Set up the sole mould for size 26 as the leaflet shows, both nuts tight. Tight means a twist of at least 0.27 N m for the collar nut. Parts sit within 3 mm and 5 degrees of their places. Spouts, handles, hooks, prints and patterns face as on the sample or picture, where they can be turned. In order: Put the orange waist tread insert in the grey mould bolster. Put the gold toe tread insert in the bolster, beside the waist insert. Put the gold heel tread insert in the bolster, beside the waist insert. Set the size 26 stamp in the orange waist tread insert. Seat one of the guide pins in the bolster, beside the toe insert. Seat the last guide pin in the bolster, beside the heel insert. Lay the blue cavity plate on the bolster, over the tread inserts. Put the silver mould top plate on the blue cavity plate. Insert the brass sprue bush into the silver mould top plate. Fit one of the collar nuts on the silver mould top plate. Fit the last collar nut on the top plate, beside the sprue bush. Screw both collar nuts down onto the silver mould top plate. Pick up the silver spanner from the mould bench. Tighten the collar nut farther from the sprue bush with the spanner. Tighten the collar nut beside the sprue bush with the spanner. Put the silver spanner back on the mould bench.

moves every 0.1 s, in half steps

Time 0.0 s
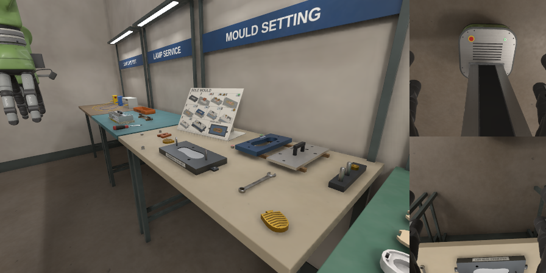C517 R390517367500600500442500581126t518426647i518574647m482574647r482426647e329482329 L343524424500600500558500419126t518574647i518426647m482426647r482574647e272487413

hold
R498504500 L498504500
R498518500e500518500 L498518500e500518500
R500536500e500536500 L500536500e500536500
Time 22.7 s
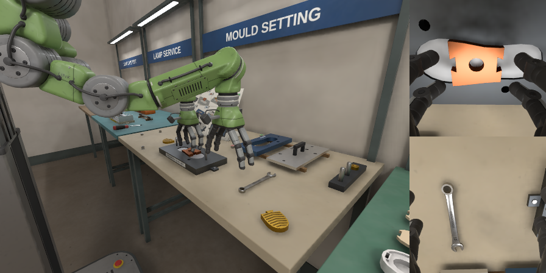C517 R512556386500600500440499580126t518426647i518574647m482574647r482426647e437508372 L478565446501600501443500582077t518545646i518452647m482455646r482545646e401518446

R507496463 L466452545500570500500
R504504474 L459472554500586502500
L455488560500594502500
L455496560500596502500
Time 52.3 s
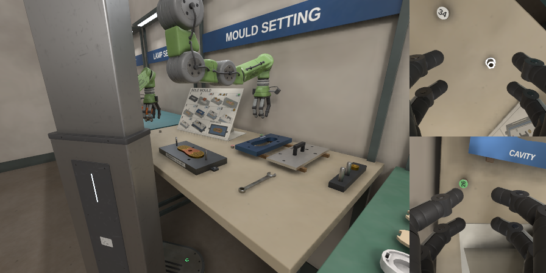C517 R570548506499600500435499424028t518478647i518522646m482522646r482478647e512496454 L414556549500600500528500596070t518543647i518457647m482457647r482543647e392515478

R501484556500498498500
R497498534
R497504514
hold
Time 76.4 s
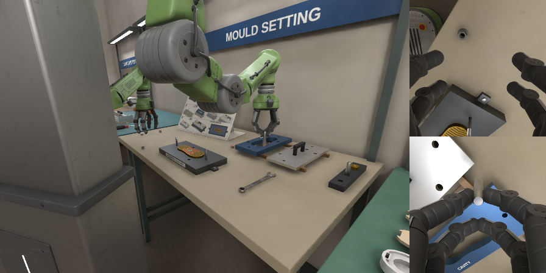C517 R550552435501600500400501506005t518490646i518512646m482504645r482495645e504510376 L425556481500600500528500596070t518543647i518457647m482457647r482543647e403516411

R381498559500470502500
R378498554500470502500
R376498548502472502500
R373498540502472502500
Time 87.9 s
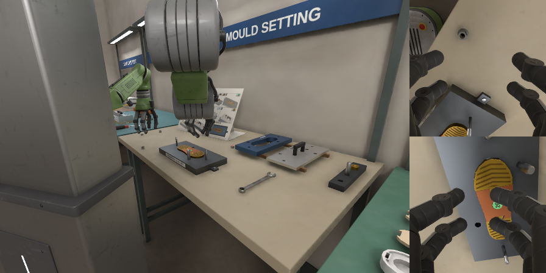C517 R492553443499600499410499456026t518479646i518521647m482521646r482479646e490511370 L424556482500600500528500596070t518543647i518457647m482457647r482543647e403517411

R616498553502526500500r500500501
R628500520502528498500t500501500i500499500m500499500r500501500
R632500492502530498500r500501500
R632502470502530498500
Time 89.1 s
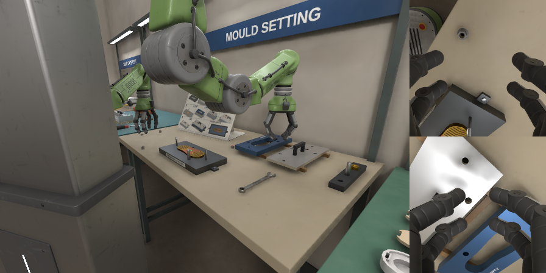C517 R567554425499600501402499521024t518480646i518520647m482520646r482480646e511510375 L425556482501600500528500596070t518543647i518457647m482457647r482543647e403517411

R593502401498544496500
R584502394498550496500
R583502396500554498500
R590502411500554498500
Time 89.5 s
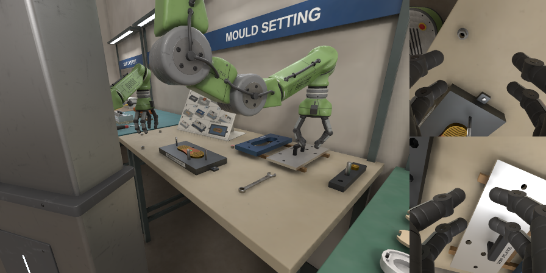C517 R586555404500600500415499553024t518480646i518520647m482520646r482480646e519510370 L425556481500600500528500596070t518543647i518457647m482457647r482543647e403517411

R598504431498550498500
R594506453498540498500
R582508470500530498500
R559512484500522498500
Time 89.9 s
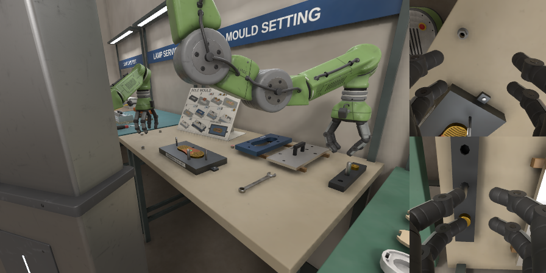C517 R605557392499600500435500576024t518480646i518520647m482520646r482480646e533508370 L425556481500600500528500596070t518543647i518457647m482457647r482543647e403517411

R535512491500514498500
R514506497
hold
hold
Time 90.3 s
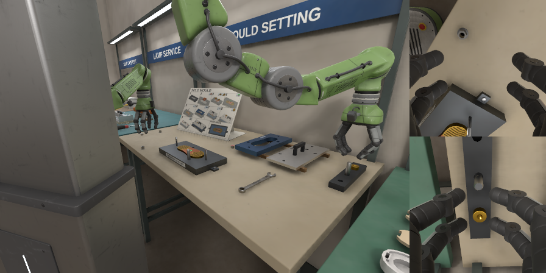C517 R610558391500600500440500580024t518480646i518520647m482520646r482480646e537507370 L425556481500600500528500596070t518543647i518457647m482457647r482543647e403517411

hold
hold
R498500498
R496498498
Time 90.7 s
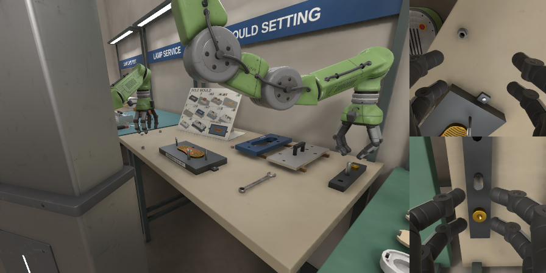C517 R610559391500600500440500580024t518480646i518520647m482520646r482480646e537507370 L425556481500600500528500596070t518543647i518457647m482457647r482543647e403517411

hold
hold
hold
R496518500
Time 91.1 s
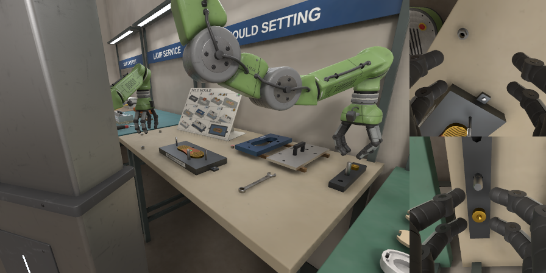C517 R610559391500600500440500580024t518480646i518520647m482520646r482480646e536507370 L425556481500600500528500596070t518543647i518457647m482457647r482543647e403517411

R494538501
R494544501
R498536498
R498520498
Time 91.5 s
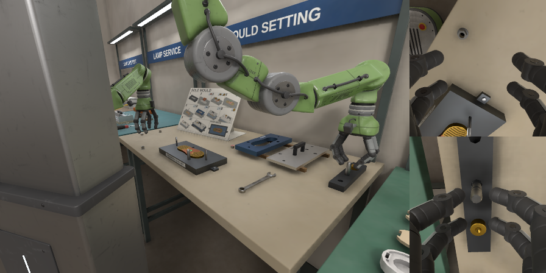C517 R610567391500600500440500580024t518480646i518520647m482520646r482480646e536510370 L425556481500600500528500596070t518543647i518457647m482457647r482543647e403517411

R498506498
hold
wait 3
Rt500505500i500495500m500496500r500505500
hold
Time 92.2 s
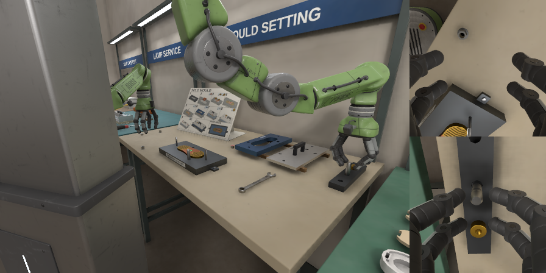C517 R610568391500600500440500580022t518481646i518519647m482519646r482481646e536510370 L425556481500600500528500596070t518543647i518457647m482457647r482543647e403517411

Rt500505500i500495500m500496500r500505500
Rt500505500i500495500m500496500r500505500
Rt500505500i500495500m500496500r500505500
Rt500505500i500495500m500496500r500505500
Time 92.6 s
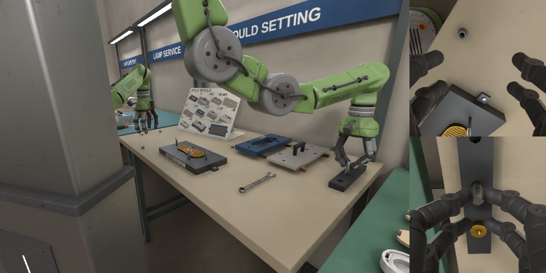C517 R610568391500600500440500580010t518488647i518513647m482514646r482487647e536510370 L425556481500600500528500596070t518543647i518457647m482457647r482543647e403517411

Rt500499500i500499500m500496500r500505500
Ri500500499m500496500r500505500
Rm500495500r500505500
Rm500495500r500505500
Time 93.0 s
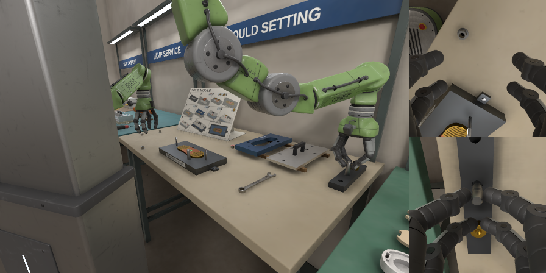C517 R610568391500600500440500580011t518486647i518513647m482509646r482493647e536510370 L425556481500600500528500596070t518543647i518457647m482457647r482543647e403517411

Rt500501500m500495500
Rt500506498i500492497m500493497r500507497
Rt500516493i500478490m500479489r500521488
Rt500524487i500466480m500468478r500533477
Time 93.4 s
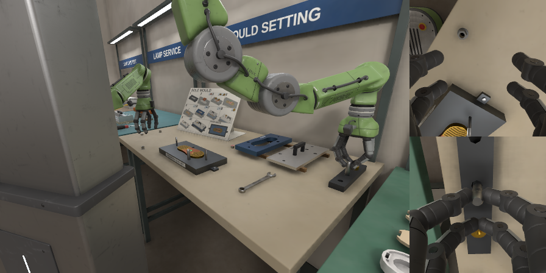C517 R610568391500600500440500580006t518489646i518511646m482506646r482495646e536510370 L425556481500600500528500596070t518543647i518457647m482457647r482543647e403517411

Rt500526485i500464477m500466475r500535474
Ri500465478m500466476r500535475
hold
Rm500467477
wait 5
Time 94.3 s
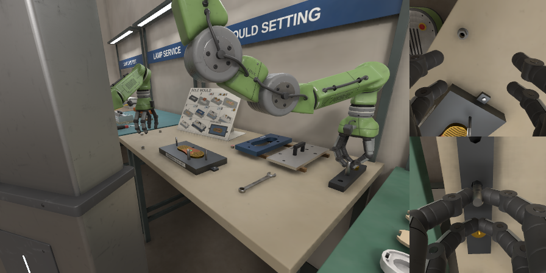C517 R610568391500600500440500580005t518490646i518511646m482505645r482496646e536510370 L425556481500600500528500596070t518543647i518457647m482457647r482543647e403517411

R496480498
R494462501
R484446505500496500500
R467440515500492500500
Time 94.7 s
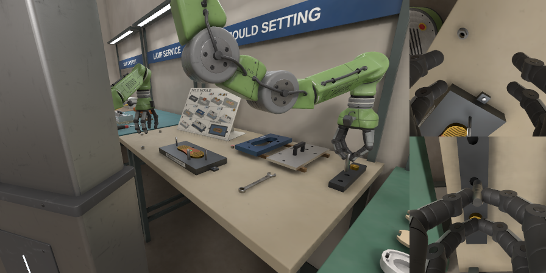C517 R608560392500600500438500579005t518490646i518511646m482505645r482496646e535509370 L425556481500600500528500596070t518543647i518457647m482457647r482543647e403517411

R435450534500482500500
R404468551500474500500
R387486563500468502500e424506507 Le500502502
R384494569500466502500
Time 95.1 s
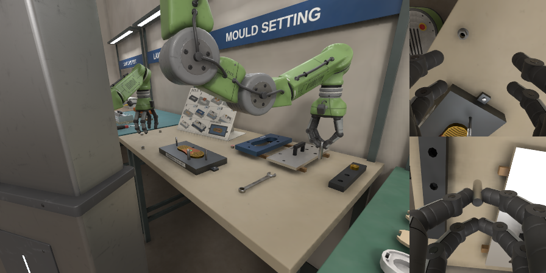C517 R589554403501600500425500566005t518490646i518511646m482505645r482496646e523510371 L425556481500600500528500596070t518543647i518457647m482457647r482543647e403517411

R387496577500464502500
R391498585498464502500
R396498588500464502500
R396498586500464502500
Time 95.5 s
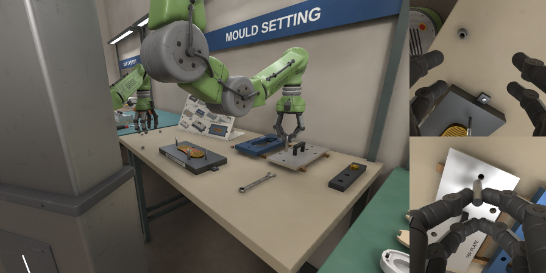C517 R567554421501600500411501545005t518490646i518511646m482505645r482496646e511511373 L425556482500600500528500596070t518543647i518457647m482457647r482543647e403517411

R391498583500466502500
R387498579500468502500
R384496573502468502500
R382496569502468502500
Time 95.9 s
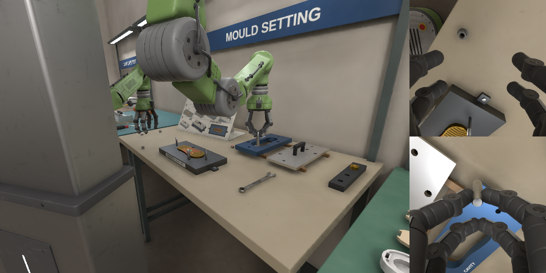C517 R544553437501600500403501523005t518490646i518511646m482505645r482496646e503512376 L425556482500600500528500596070t518543647i518457647m482457647r482543647e403517411

R382496565502468502500
R379498564500468502500
R377498560500468502500
R375496554502470502500
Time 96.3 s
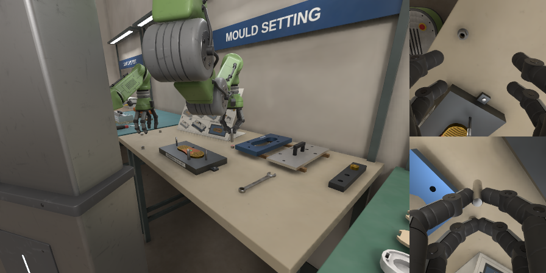C517 R520553451501600499400501500005t518490646i518511646m482505645r482496646e498512380 L425556482500600500528500596070t518543647i518457647m482457647r482543647e403517411

R372496544502468502500
R371496534500466502500
R372498532500466502500
R379500534500468502500
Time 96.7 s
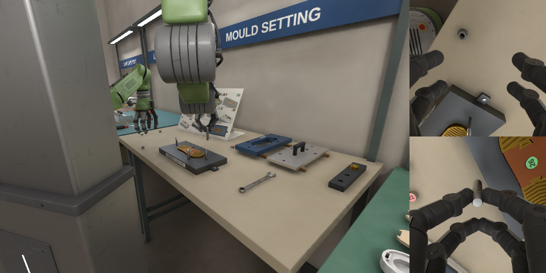C517 R494552459501600500403501477005t519490646i518511646m482505645r482496646e491511384 L424556481500600500528500596070t518543647i518457647m482457647r482543647e403517411

R397506536502472502500
R419516536502476502500
R448526525500484502500
R471528513500492502500
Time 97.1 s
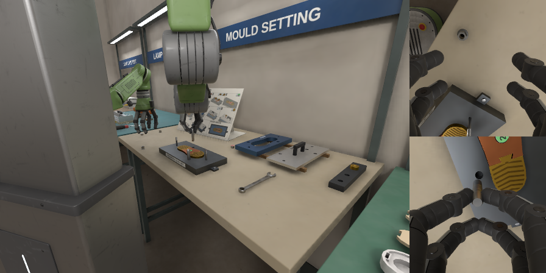C517 R479557465501600499407500463005t518490646i518511646m482505645r482496646e486512391 L424556482500600500528500596070t518543647i518457647m482457647r482543647e403517411

R490520503
R498506500
hold
hold
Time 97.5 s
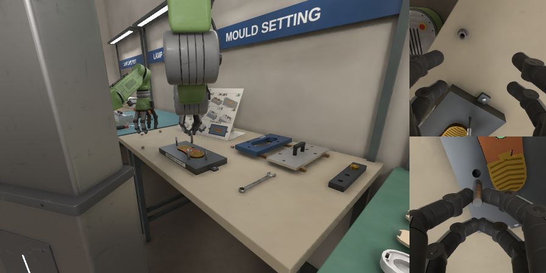C517 R478558466500600500407500463005t518490646i518511646m482505645r482496646e486513391 L424556481500600500528500596070t518543647i518457647m482457647r482543647e403517411

hold
hold
R502500498
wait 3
R505504489502500500500e501516494
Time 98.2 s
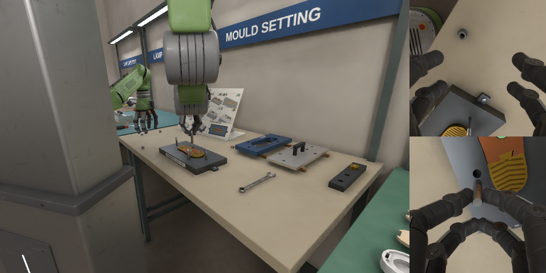C517 R478558466500600500407500463005t519490646i518511646m482505645r482496646e486513391 L424556482500600500528500596070t518543647i518457647m482457647r482543647e403517411

R506508483e505522485
R507514485502500500500e505518485
R503514494e503508494
R502512496e502506498
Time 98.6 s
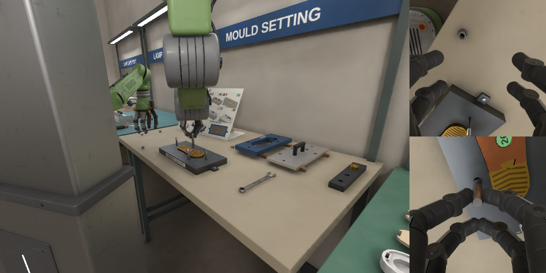C517 R479561463500600501407500463005t519490646i518511646m482505645r482496646e486517388 L424556482501600500528500596070t518543647i518457647m482457647r482543647e403518411

Re500502500
hold
hold
R500504498500500502500
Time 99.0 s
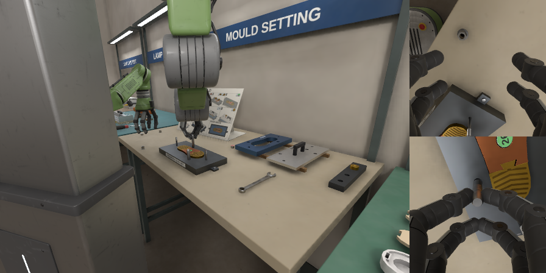C517 R479562463500600501407500463005t519490646i518511646m482505645r482496646e486517388 L424556482500600500528500596070t518543647i518457647m482457647r482543647e403518411

R498510498
hold
hold
hold
hold
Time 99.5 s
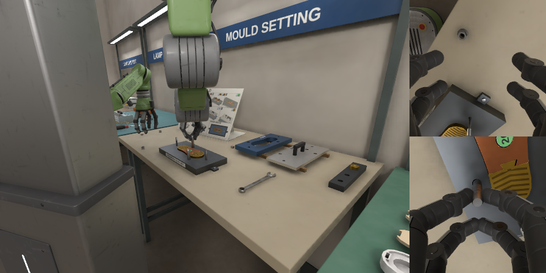C517 R479563464499600501407500463005t519490646i518511646m482505645r482496646e487518388 L424556482500600500528500596070t518543647i518457647m482457647r482543647e403518411

R500504498
R500508498
hold
hold
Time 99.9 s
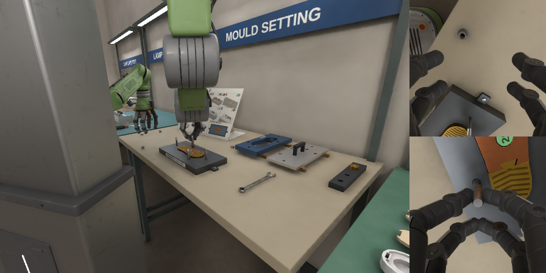C517 R479564464499600501407500463005t519490645i518511646m482505645r482496646e486518388 L424556481500600500528500596070t518543647i518457647m482457647r482543647e403518411

R502506498t500518491i500472484m500474484r500527483
Rt500506498i500490496m500490496r500510496
R502506496t500499500i500500501m500501500r500499500
Rt500499500i500501500
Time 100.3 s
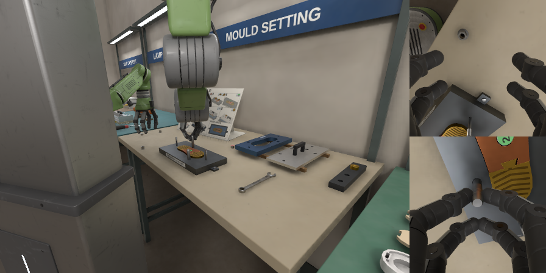C517 R479564464499600501407500463007t519488646i518512646m482507646r482495646e486518388 L424556482500600500528500596070t518543647i518457647m482457647r482543647e403518411

Rt500499499i500502499m500501499r500499499
Rt500498499i500502499m500501499r500499499
R500500498502500500500t500495500i500505500m500506500r500494500
Rt500494501i500505501m500508501r500490501
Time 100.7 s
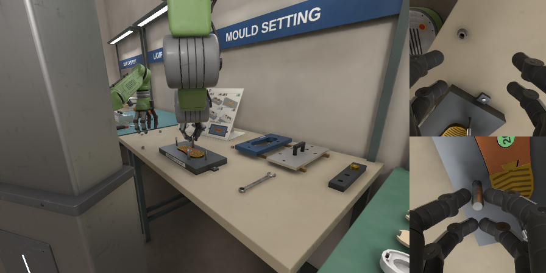C517 R479565464499600501407500463013t519485645i518515646m482509645r482492646e487518387 L424556482500600500528500596070t518543647i518457647m482457647r482543647e403518411

Rt500497501i500503501m500508501
Rt500500501
hold
Rr500499500
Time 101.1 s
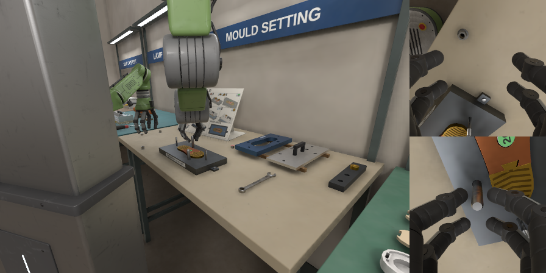C517 R479565464499600502407500463019t519483647i518518647m482517646r482483647e487518387 L424556482500600500528500596070t518543647i518457647m482457647r482543647e403518411

hold
hold
R500484498
R498470500498500500500
R498464502
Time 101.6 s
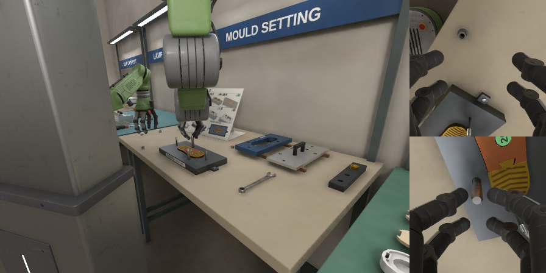C517 R479561464499600501407500463019t519483647i518518647m482517646r482483647e486517388 L424556482500600500528500596070t518543647i518457647m482457647r482543647e403518411

R498468502498500498500
R500482498
R500492498
hold
Rt500503500i500497500m500498500r500503500
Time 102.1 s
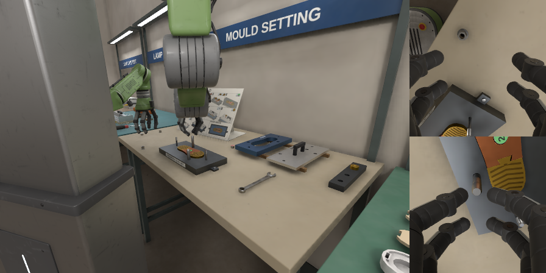C517 R479558464500600500407500463019t519483647i518518647m482517646r482483647e486515390 L424556482500600500528500596070t518543647i518457647m482457647r482543647e403518411

Rt500505500i500495500m500495500r500506500
Rt500505500i500495500
Rt500505500i500495500m500495500r500506500
Rt500505500i500495500m500495500r500506500
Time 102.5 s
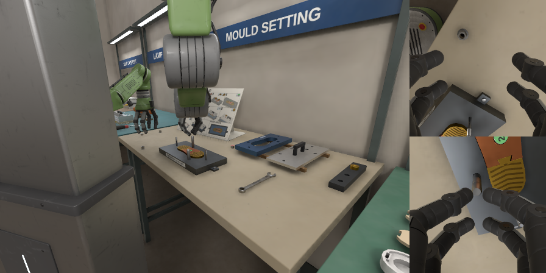C517 R479558464500600500407500463008t519489647i518513647m482512646r482489647e486515390 L424556482500600500528500596070t518543647i518457647m482457647r482543647e403518411

Rt500505500i500495500m500495500r500506500
Rt500505500i500495500m500495500r500505500
Rt500504500i500495500m500495500
Rt500504498i500495498m500495498r500506497
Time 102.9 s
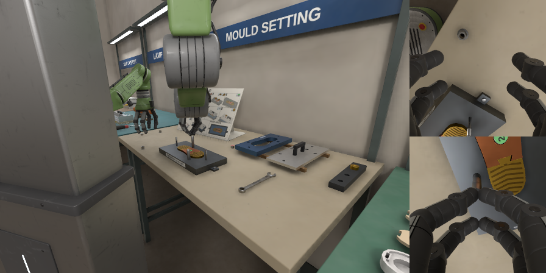C517 R479558464500600500407500463000t519494647i518508647m482507647r482494648e486515390 L424556482500600500528500596070t518543647i518457647m482457647r482543647e403518411

Rt500513493i500482491m500482491r500519490
Rt500507496i500490495m500490495r500511495
Rt500504499i500494498m500495498r500506498
Rt500503499i500495498
Rm500495498
R502504498m500495498r500506497
R502510498
R502512496t500503498i500495498r500505497
